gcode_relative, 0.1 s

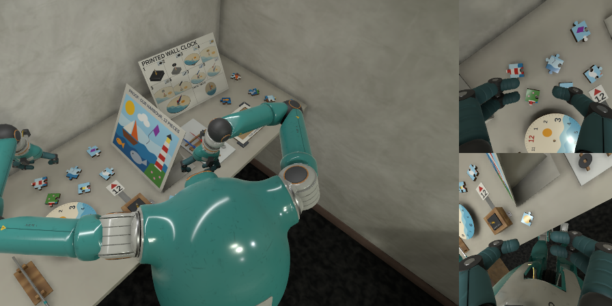R 280 0 196, 9 30 -95, 3 -96 -29, 45, tips 0 -33 131, 12 29 131, -12 29 131. L 475 537 143, 24 -2 -97, -8 -100 0, 47, tips 0 33 131, 12 -30 131, -12 -30 131. Base. Camera -297 113 1077, 56 -22 -80, -28 -96 7

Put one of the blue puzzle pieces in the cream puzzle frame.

T1 G91 G1 X-1.7 Y15.7 Z-22.8 A-1.7 B1.5 C-4.2 S45.7
T2 G91 G1 X4.9 Y11.4 Z-22.0 A-0.3 B3.2 C1.5 S45.5
T2 M100 (thumb) 0.0 -0.3 -1.0
T2 M100 (index) 0.0 -2.0 0.1
T2 M100 (middle) 0.0 -2.0 0.1
